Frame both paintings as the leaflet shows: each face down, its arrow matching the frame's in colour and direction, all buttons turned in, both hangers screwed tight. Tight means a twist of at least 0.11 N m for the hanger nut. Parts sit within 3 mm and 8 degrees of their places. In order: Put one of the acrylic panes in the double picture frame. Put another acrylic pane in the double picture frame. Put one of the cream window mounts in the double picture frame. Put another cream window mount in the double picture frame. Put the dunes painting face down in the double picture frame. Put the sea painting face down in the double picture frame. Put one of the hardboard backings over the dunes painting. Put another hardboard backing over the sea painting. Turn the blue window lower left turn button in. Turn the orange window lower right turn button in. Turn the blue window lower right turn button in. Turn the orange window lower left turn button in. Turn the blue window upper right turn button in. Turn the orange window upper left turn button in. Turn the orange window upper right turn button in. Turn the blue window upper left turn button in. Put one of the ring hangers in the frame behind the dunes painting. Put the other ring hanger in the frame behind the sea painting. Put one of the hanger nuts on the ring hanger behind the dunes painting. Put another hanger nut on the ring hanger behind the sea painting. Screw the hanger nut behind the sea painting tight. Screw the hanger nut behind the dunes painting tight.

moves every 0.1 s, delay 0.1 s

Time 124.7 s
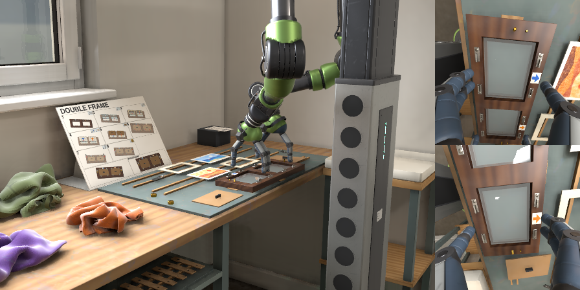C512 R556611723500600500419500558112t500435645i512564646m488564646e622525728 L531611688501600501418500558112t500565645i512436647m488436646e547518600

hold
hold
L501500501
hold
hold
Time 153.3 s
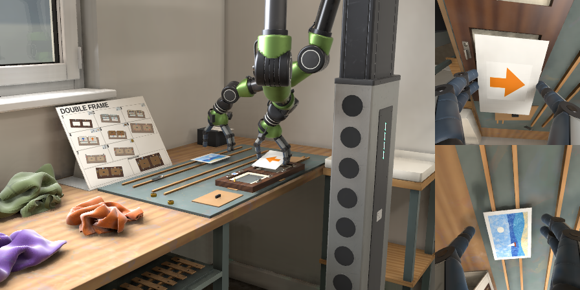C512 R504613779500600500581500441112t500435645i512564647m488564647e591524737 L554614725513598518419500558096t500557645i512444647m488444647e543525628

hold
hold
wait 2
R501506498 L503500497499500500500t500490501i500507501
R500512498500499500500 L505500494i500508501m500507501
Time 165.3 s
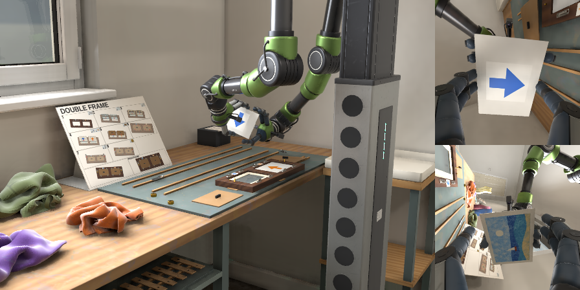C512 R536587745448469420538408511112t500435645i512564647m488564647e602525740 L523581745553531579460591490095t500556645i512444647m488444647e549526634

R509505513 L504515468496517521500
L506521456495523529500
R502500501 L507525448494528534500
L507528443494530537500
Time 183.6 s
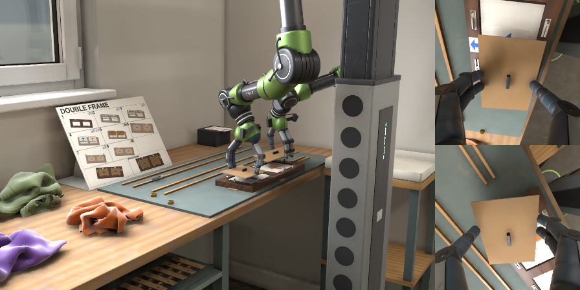C512 R562610739512599509551502414095t500444646i512556647m488556646e642520735 L527610679492600498582506443077t500547645i512453646m488453647e558523619

R486508471499464498500 L515511523496501497500
R491510480499475499500 L507508510
R494510487499485500500 L503505504
L502502501500500499500
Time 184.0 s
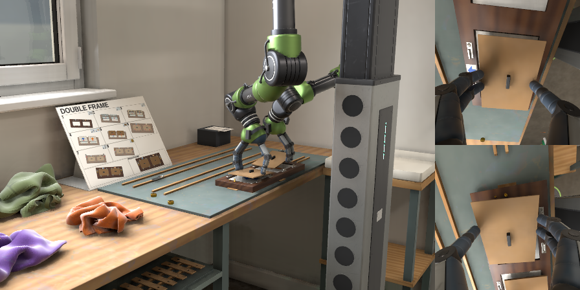C512 R558612731510599513579500438095t500444646i512556647m488556646e639521739 L532613687494600493582501442077t500547645i512453646m488453647e551525626

R499504497500497500500
hold
L500500500
hold
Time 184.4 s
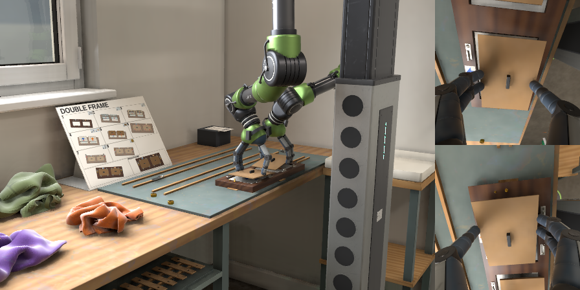C512 R557614730509599514581500442095t500444646i512556647m488556646e638521740 L533614687495600493582500442077t500547645i512453646m488453647e550525627

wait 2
R504499497499500500500 L497499502500500501500
R506499495498500501500 L494498505499500501500
R507500495 L494499505
R505501496 L496501504
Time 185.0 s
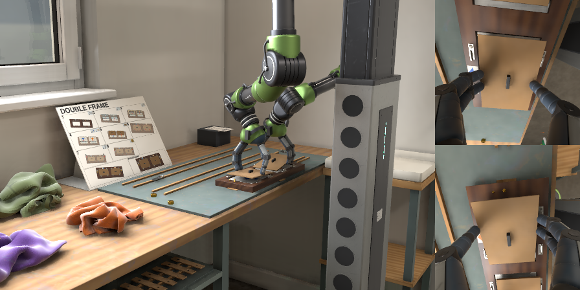C512 R558614729509599512581500442095t500444646i512556647m488556646e639521740 L532613688495600493582500442077t500547645i512453646m488453647e550525628

R502503498 L498503501
R501504499 L499503500
R500504499 L500504500
R500504499 L500504500
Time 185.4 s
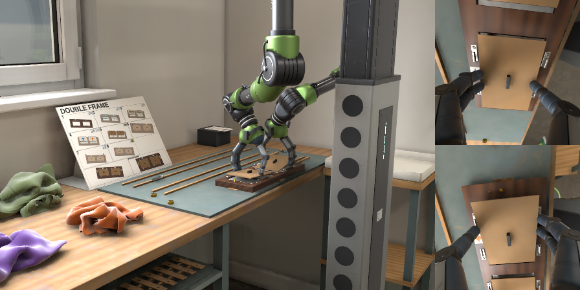C512 R559615728509599512581500442095t500444646i512556647m488556646e639520741 L531614689494600492582500442077t500547645i512453646m488453647e550525629

R500504499 L501504500
R500504499 L501503500
L501502500
R499503498 L501501501
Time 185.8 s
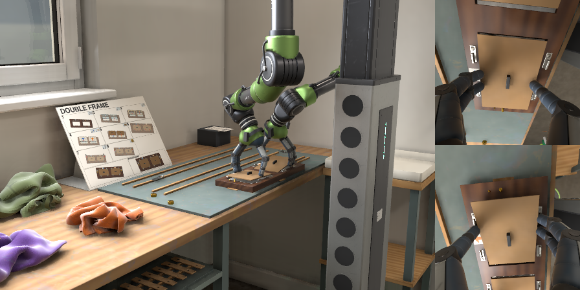C512 R559616728509599512581499442095t500444646i512556647m488556646e639520741 L531616689494600492582500442077t500547645i512453646m488453647e549525630

R499503497 L502500502
R498503497t500509501i500493501m500492501 L502500502t500491500i500508500m500507500
R499503497t500503500i500498500m500497500 Lt500497500i500503500m500502500
Rt500499500i500501500m500501500 Lt500501500i500499500m500499500
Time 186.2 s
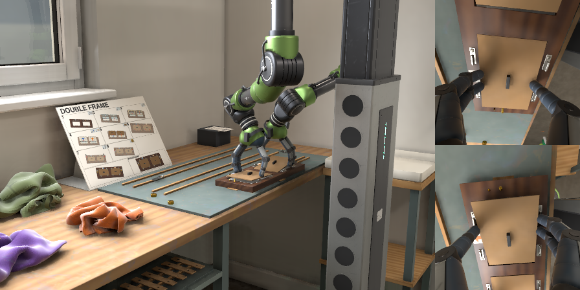C512 R559616728510599512582499442095t500444646i512557646m488556646e638521741 L531616689494600492582500442077t500547645i512453646m488453647e549526630

Rt500498500i500502500m500502500 Lt500502500i500498500m500498500
Rt500497500i500503501m500503500 Lt500504500i500496500m500496500
Rt500496500i500505501m500504500 Lt500510500i500491500m500491500
R501502499501501501500t500493500i500508501m500506500 Lt500517500i500484500m500484500
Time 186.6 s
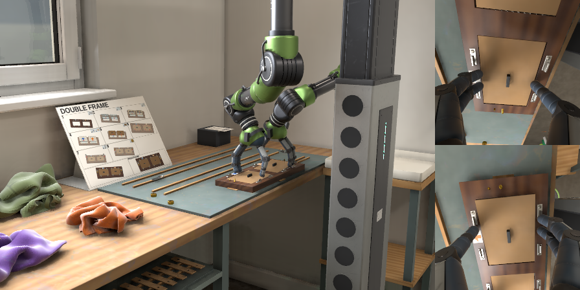C512 R559616727510599511582499442100t500441645i512558646m488559646e638521740 L531616690494600492582500442082t500549645i512450647m488450647e549526631

Li500487500m500487500
hold
Rt500499500i500502500m500501500
hold
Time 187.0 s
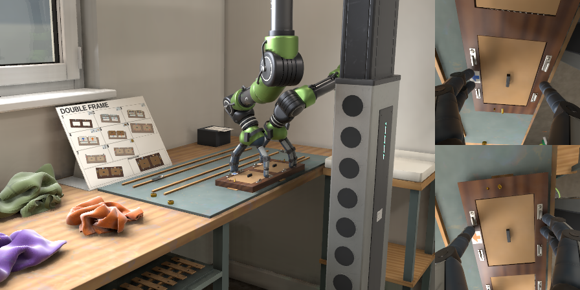C512 R559616727509599512581499441113t500434645i512566647m488564646e638521741 L531616689494600492582500442111t500565646i512436647m488436647e549526631

Ri500499500
R500499500i500498500 L500499499
R500496499499500501500 L500494499501500499500
R499492498498500502500i500498500 L500488499503500498500
R496487494494500504500 L500484498506500496500
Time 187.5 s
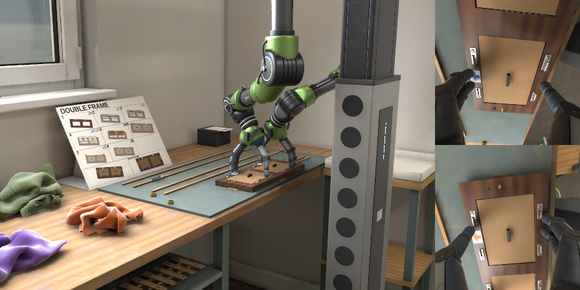C512 R559616727509599512581500441113t500434645i512565647m488564646e638521741 L531615689495600493582500442112t500565645i512436647m488436647e549526630

R494484490491499507500 L499483498507500495500
R494486489491499507500 L500487498506500496500
R494489491492499506500
hold
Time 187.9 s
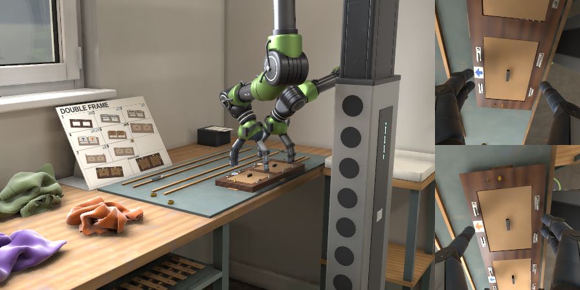C512 R557611724502600503582500442112t500434645i512564647m488564646e642519742 L531610689500600499582500442112t500565645i512436647m488436647e551525627

R498497497
hold
R500499499
hold
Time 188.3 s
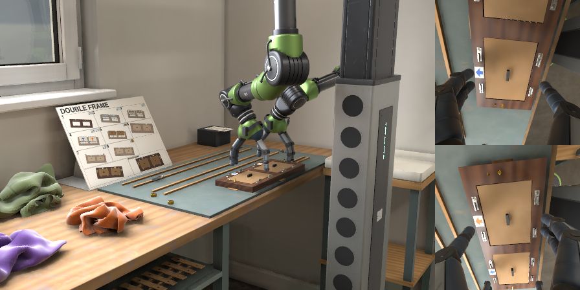C512 R556610723500600500582500442112t500434645i512564647m488564646e643519742 L531610689500600500582500442112t500565645i512436647m488436647e552525626

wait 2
R501500500500505501500 L499499496500496501500
R503500501500512501500 L499499492500490502500
R505499502499524502500 L497497483500480503500
R507498503498536503500 L497496475500470505500
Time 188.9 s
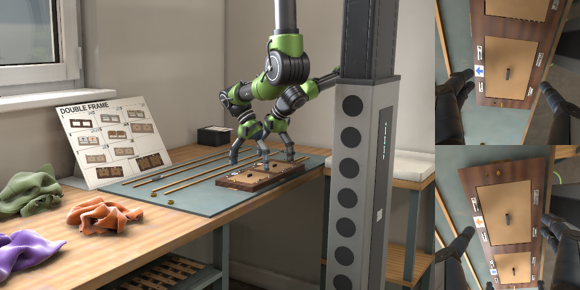C512 R556610724500600500579500439112t500434645i512564647m488564646e643519742 L531610688499600500584501445112t500565645i512436647m488436647e552525625

R509497505498549505500 L495496468501462507500
R511497505498557506500 L495497464501457508500
R512497506498562506500 L495498462501454508500
R512498506498564505500 L495499463501454508500
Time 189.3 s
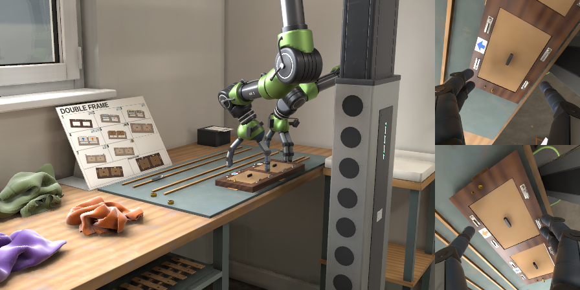C512 R559610725495600498543501410112t500434645i512564647m488564646e641520743 L529609680493600499598507479112t500565645i512436647m488436647e561522616

R512498507498565505500 L495500466501458508500
R512498506498565505500 L496501471501464507500
R513498507498565505500 L497501479500474505500
R512498506497565505500 L498501486500482503500
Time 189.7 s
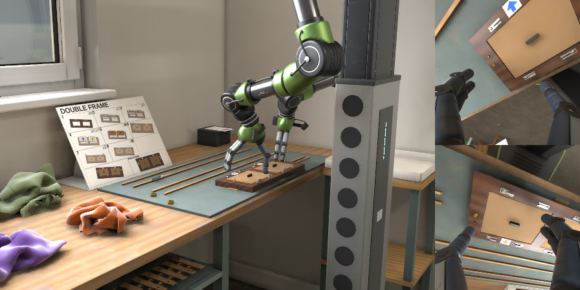C512 R562609727488599502473498404112t500434645i512564647m488564646e638521740 L527609668486599495595515526112t500565645i512436647m488436647e574517610

R512499506497565505500 L499500493500490502500
R512499506497565505500 L500500496
R512499507497565505500
R512499507497565505500
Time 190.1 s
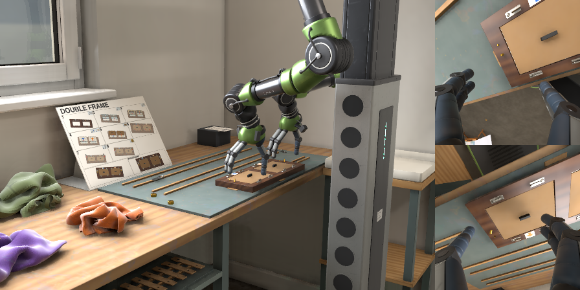C512 R566609729485598508417492445112t500434645i512564647m488564646e637522736 L527609665485599493590517541112t500565645i512436647m488436647e578515610

R512499507497565505500
R512499506497565505500
R511500506497565506500
R511500506497565506500
